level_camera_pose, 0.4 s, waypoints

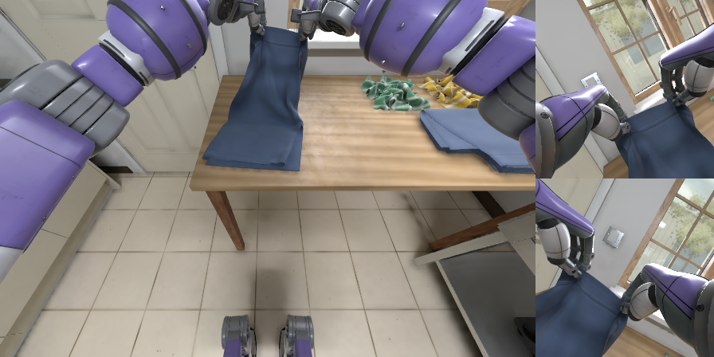R 93 171 605, -14 82 56, 0 -56 83, 0, tips 12 45 122, 17 55 125, 3 55 125, -13 49 121. L -17 163 615, 26 82 51, -18 55 -81, 0, tips 16 -46 122, 19 -58 126, 4 -54 124, -12 -51 122. Base. Head 0 54. Camera 1214, 0 81 58, 100 0 0
R523543401486582556500444583000t500500500i500500500m500500500r500500500 L496541404526582551482555419000t500500500i500500500m500500500r500500500 B500500500 E500500

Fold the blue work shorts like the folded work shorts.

R524550410486581556500443582000t506522489i502482492m501493496 L496548413526582551483556419000t503479489i501519492m500506497
